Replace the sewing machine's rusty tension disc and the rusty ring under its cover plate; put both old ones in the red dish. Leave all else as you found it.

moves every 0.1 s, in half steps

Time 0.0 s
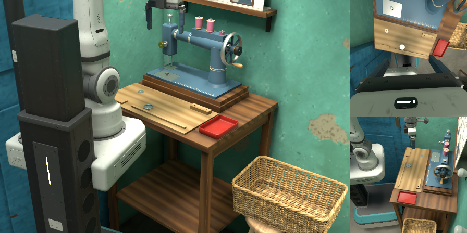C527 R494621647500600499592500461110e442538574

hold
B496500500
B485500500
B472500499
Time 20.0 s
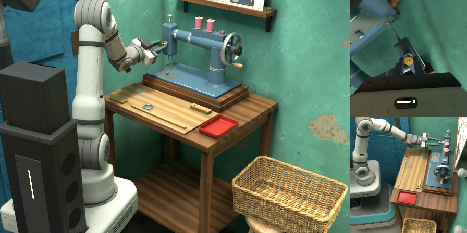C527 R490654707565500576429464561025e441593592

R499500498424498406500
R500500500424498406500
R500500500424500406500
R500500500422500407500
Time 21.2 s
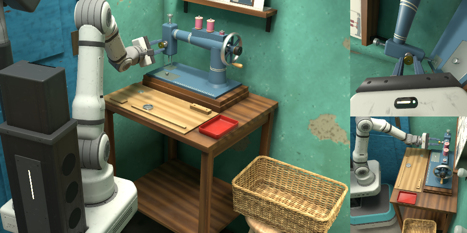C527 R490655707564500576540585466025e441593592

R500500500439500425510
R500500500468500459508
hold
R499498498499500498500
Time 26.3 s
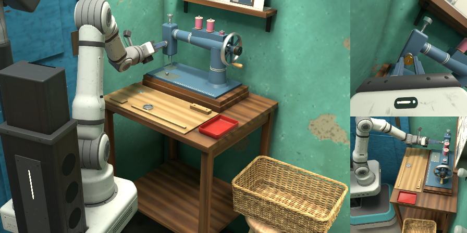C527 R490655706564500577559436451025e441593592

R500500500422500407500
R500500500422500407500
R500500500424500406500
R500500500424500406500
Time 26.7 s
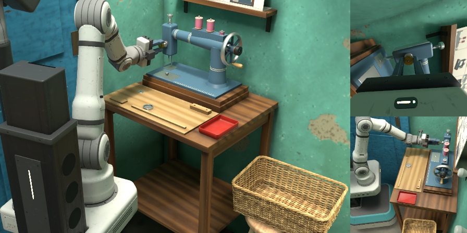C527 R490654706564500577504400497025e441593591

R500500500424500406500
R499500498424500406500
R499500498424500406500
R499500498423500405500
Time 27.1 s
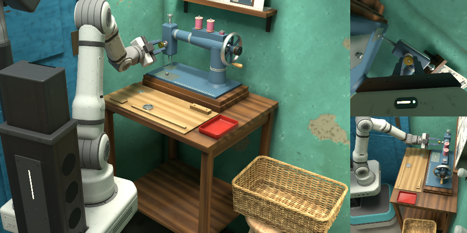C527 R490654706565500576447429546025e441593592

R500500500421500406500
R500500500422498407500
R500500500422498407500
R499500498422498407500
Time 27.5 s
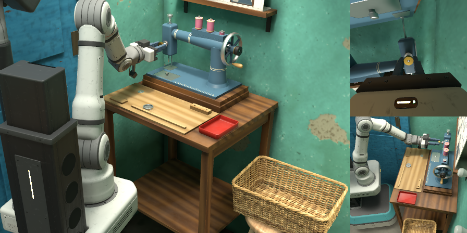C527 R490654706565500576424494565025e441593592

R499500498424500406500
R499500498424500406500
R499500498422500407500
R500500500422500407500
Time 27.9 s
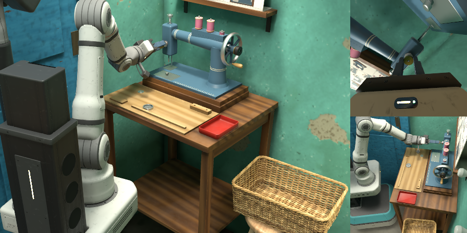C527 R490654706565500576445570547025e441593592

R500500500422500407500
R499500498422500407500
R499500498422500407500
R499500498424500406500
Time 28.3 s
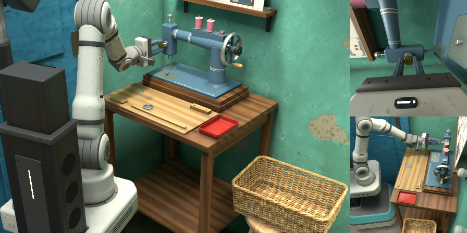C527 R490654706565500576510599491025e441593591

R499500498424498406500
R500500500428498413510
R500500500453500443508
R500500500481500474500
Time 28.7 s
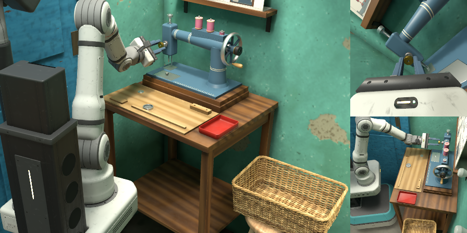C527 R490655706564500576558566451029e441593592

R500500500497500495500
R500498500504500507500
R500498500529500536500
R500498500557500568500
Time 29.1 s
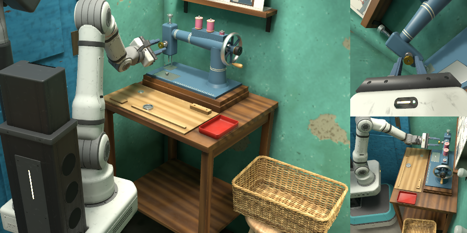C527 R490655706564500576553572455033e441593591

R502500499574500588500
R500500500578500593500
R499500498578500593500
R499500498576500594500
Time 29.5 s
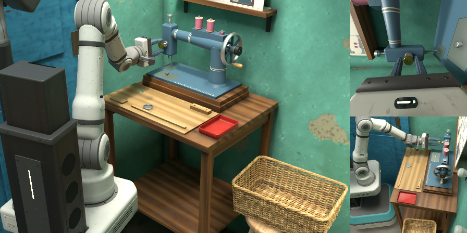C527 R490655706564500577498600502033e441593592

R500500500576500594500
R500498500578500593500
R500500500578500593500
R500500500578500593500
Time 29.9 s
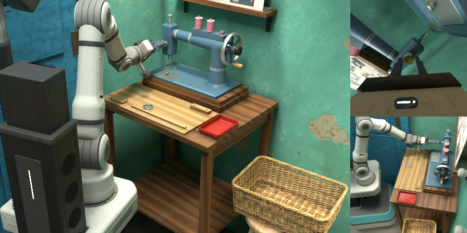C527 R490654706564500576448573544033e441593592

R500500500576500594500
R500500500576500594500
R500498500578500593500
R500500500578502593500
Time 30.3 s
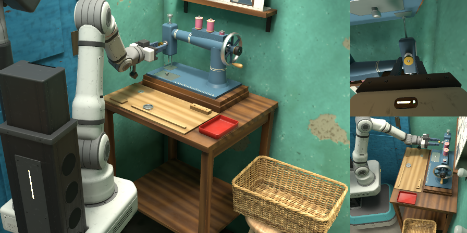C527 R490654706564500577424488564033e441593591

R500500500576500594500
R500500500576500594500
R502498499578500593500
R500500500578500593500
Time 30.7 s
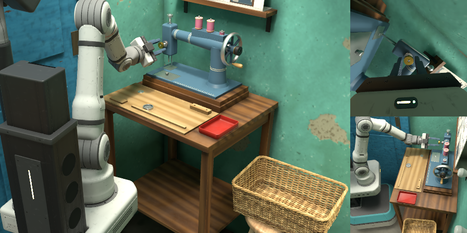C527 R490654706564500576456419538033e441593592

R500500500578500593500
R500500500576500594500
R500500500576500594500
R499498498576500594500
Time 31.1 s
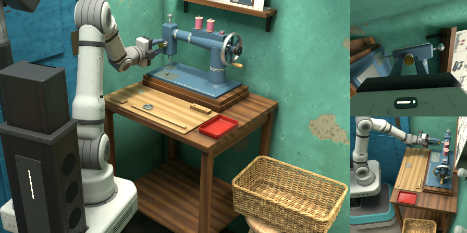C527 R490655706564500577516402487033e441593592

R500500500578500593500
R500500500578500593500
R500500500576500594500
R499498498576500594500
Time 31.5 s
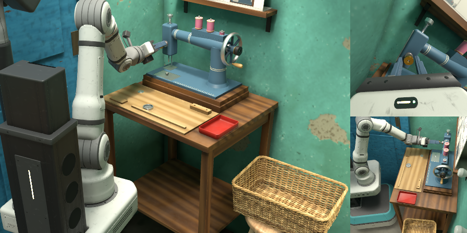C527 R490655706564500577566449444033e441593592

R500498500576500594500
R501502502572500587500
R500500500547500557500
R499500498521500525500
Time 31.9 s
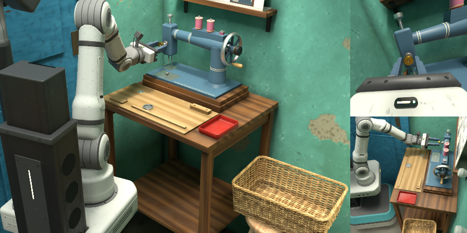C527 R490655706564500577575519437033e441593592

hold
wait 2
R500500500500500500467
hold
hold
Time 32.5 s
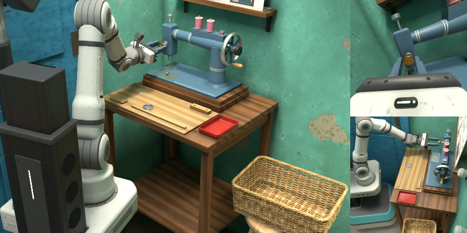C527 R490655706564500577575522437031e441593591

hold
hold
hold
R500498500485500481500
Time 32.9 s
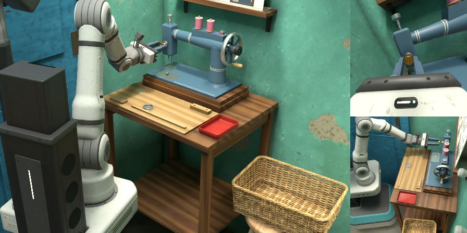C527 R490655706564500577575521437025e441593591

R500498500456500448500
R500498500433500420500
R500498500425500408500
R500498500424500406500
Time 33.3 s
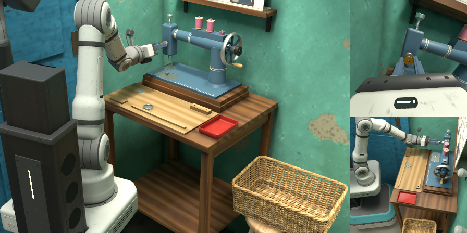C527 R490655706565500576568454443025e441593591

R500498500424500406500
R500498500424500406500
R500500500424498406500
R500500500424498406500
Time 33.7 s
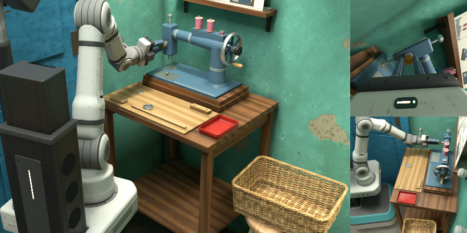C527 R490655706564500577520403484025e441593591

R500500500424500406500
R500500500423500405500
R500500500423500405500
R500500500424500406500
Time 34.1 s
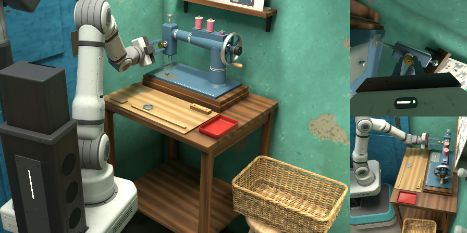C527 R490654706564500577465411529025e441593591

R500500500424500406500
R500500500422500407500
R500500500422500407500
R500500500424500406500
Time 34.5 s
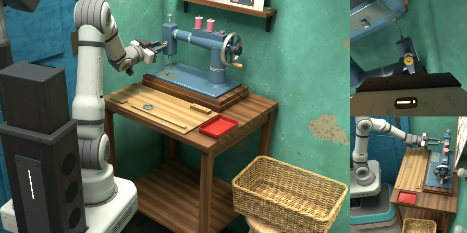C527 R490654706565500576425483564025e441593591

R500500500424498406500
R500500500422498407500
R500500500422500407500
R500500500422500407500
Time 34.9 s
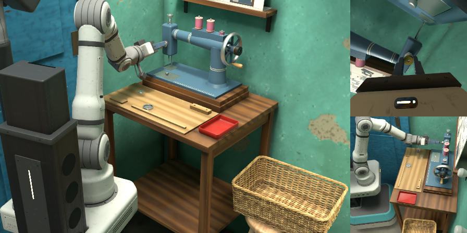C527 R490654706565500576435553555025e441593591

R500500500422500407500
R502500499422500407500
R502500499424500406500
R502500499424500406500
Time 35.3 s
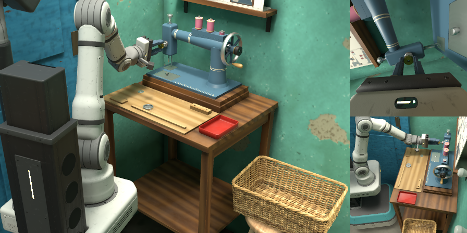C527 R490654706564500576494600505025e441593591

R502500499424500406500
R502500499422500407500
R502500499422500407500
R502500499439500425510
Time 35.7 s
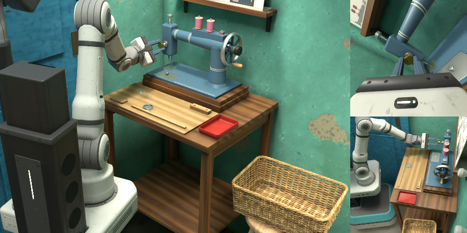C527 R490655706564500576546580461025e441593591

R502500499468500459508
hold
hold
hold
hold
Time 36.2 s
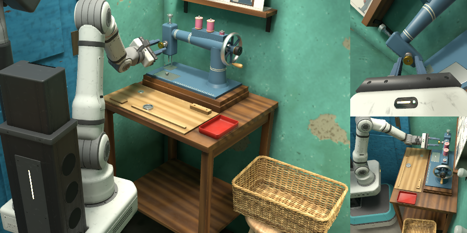C527 R490655706564500576559564450033e441593592

R498498501515500519500
R498498501542500554500
R500498500567500580500
R500500500576500591500
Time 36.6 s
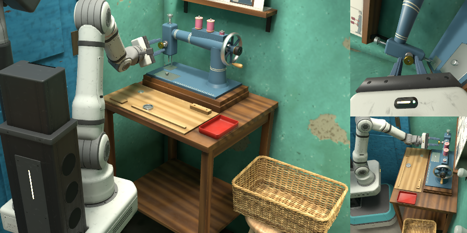C527 R490654706565500576529593476033e441593591

R500500500578500593500
R500500500576500594500
R500500500578500593500
R500500500578500593500
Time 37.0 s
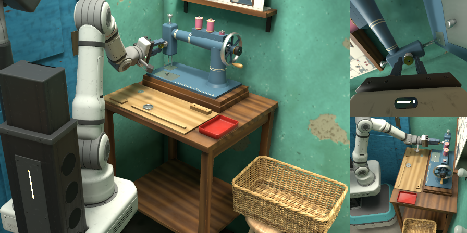C527 R490655706565500576467590528033e441593591

R500500500578500593500
R501498497576500594500
R502500499578500593500
R500500500578500593500
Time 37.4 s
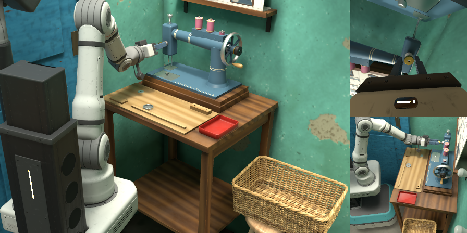C527 R490654706565500576427529562033e441593591

R500500500578500593500
R499498498576500594500
R500500500576500594500
R500500500576500594500
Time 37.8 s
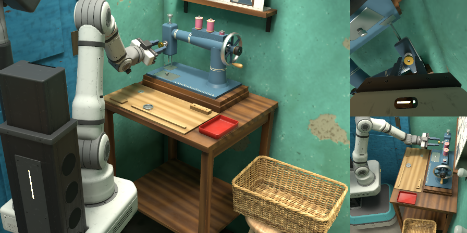C527 R490655706564500577434449555033e441593591

R500500500578500593500
R500498500578500593500
R500500500578500593500
R500500500576500594500
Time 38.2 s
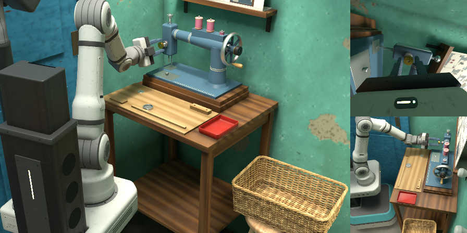C527 R490654706564500577484402513033e441593591

R500500500576500594500
R500500500576500594500
R500500500576500594500
R500500500576500594500
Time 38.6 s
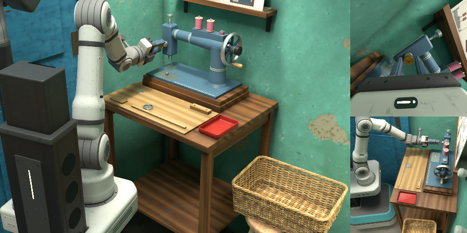C527 R490655706564500577545419463033e441593591

R500498500578502593500
R500500500578502593500
R500500500578500593500
R500500500576498594500
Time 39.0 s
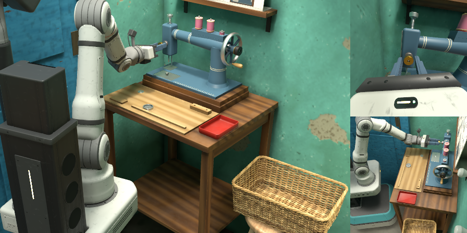C527 R490655706565500576576489436033e441593592

R499498498561500575500
R499498498534500540500
R500500500
hold
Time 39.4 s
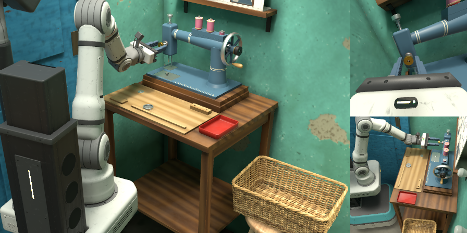C527 R490654706564500576575522437033e441593591

hold
R500500500500500500467
hold
hold
hold
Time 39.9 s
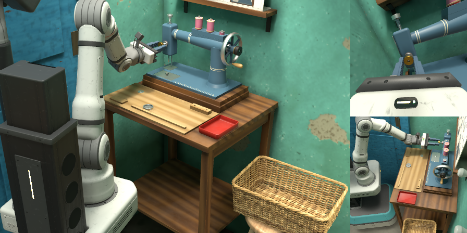C527 R490655706564500577575522437026e441593591

hold
hold
R500500500495500496500
R499500498475500469500
R499500498450500439500
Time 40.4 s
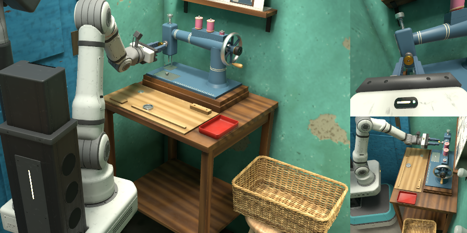C527 R490655706564500576576505436025e441593591

R499500498434500421500
R499500498432500418500
R499500498432500418500
R499500498432500418500
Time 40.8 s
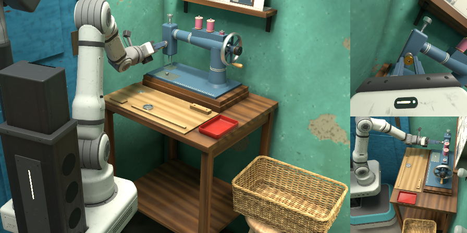C527 R490655706565500576560437450025e441593591

R499500498432500418500
R499500498432500418500
R498500497432500418500
R498500497431500416500
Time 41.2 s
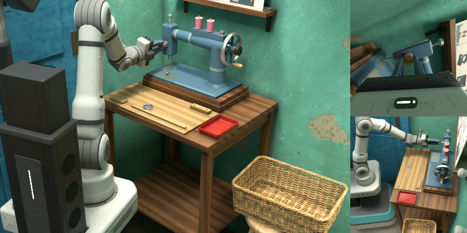C527 R490655706565501576512401490025e441593591

R498500497432500415500
R498500497433500417500
R498500497432500418500
R498500497432500418500
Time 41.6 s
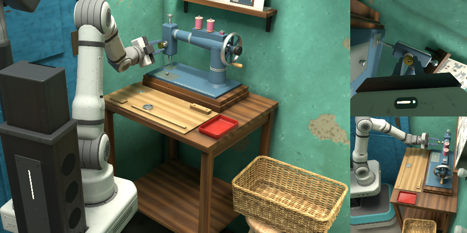C527 R490655706565500576458417536025e441593591

R499500498432500418500
R500500500437500422500
R500500500457500449500
hold
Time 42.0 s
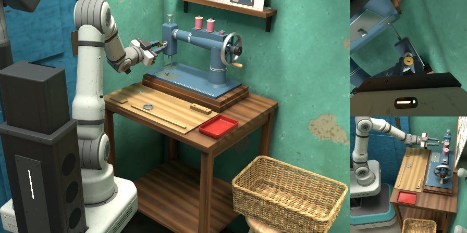C527 R489655706565500576431459559025e441593591

hold
R500500500500500500500
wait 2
R499500498
R498500497506500506500
R497500495528500532500
R498500497552500564500
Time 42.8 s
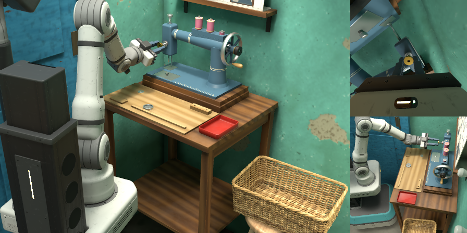C527 R489655705565499576434450556025e440593591

R498500497567500583500
R498500497572500587500
R497500495573500586500
R497500495572500587500
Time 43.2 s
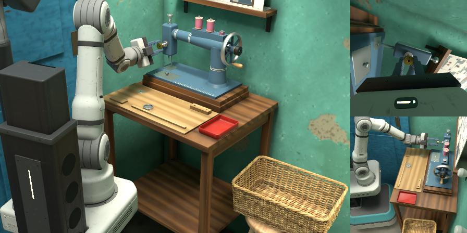C527 R489655705565500576471408525025e440593590

R498500497572500587500
R496498498573500589500
R496500498573500589500
R497498495572500587500
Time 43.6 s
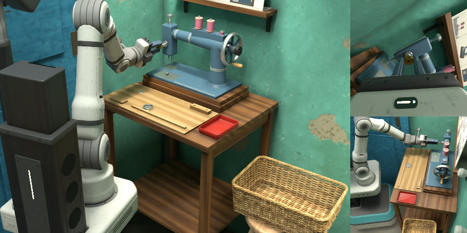C527 R488655704564500576536412470025e440593590

R497500495572500587500
R498500497572500587500
R498500497572500587500
R498498497568500582500
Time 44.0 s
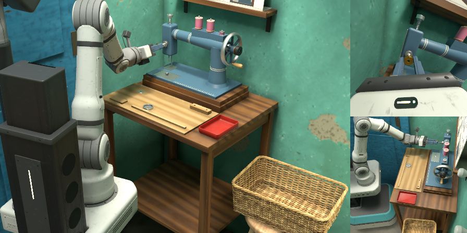C527 R487655703564500576570460441025e440592589

R498498497545500554500
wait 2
R500500500500500500500
hold
R498502497498500501500
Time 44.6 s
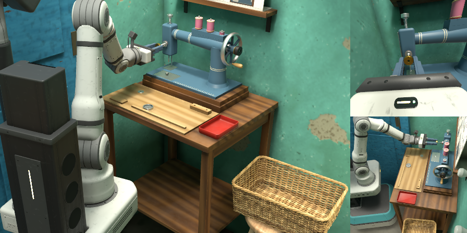C527 R487655703564500577577500436025e440592589

R493504490495500503500
R492510484489500509500
R494520480482500517500
R497528478475500521500
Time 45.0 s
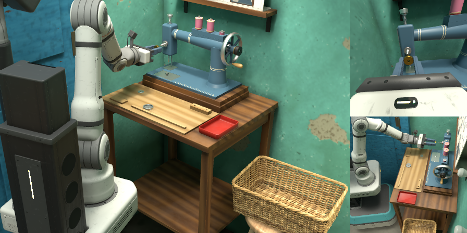C527 R486656701564507576576500436025e439591585

R499530477470500524500
R497532478469500525500
R497532478467500526500
R497532478469500525500
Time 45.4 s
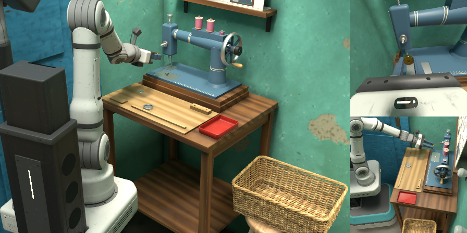C527 R486663696561535571576500435025e439590578

R499530477469500525500
R497528478470500524500
R497526481474500522500
R497526481475500521500
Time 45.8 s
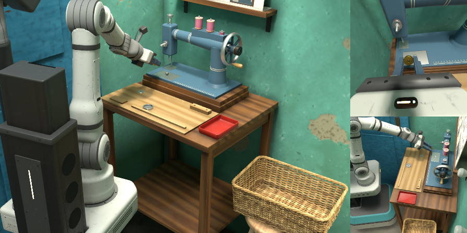C527 R485669691553558562576500435025e439589575

R497526481475500521500
R496526479474500522500
R496528476470500524500
R495530474469500525500
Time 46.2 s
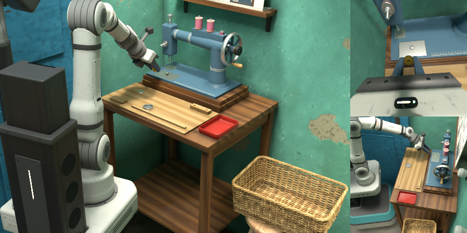C527 R485674688544573552576500435025e440589576

R494530473469498525500
R493530471469498525500
R491528472468500528500
R492528474468500528500
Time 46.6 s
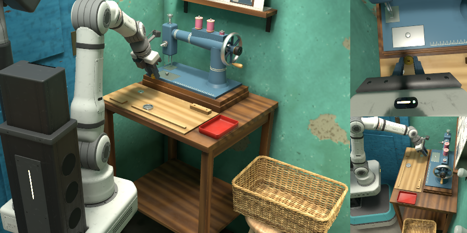C527 R483680681527591532576500435025e442590580

R492526474467500526500
R496526472469500525500
R494526473470500524500
R495528474474500522500
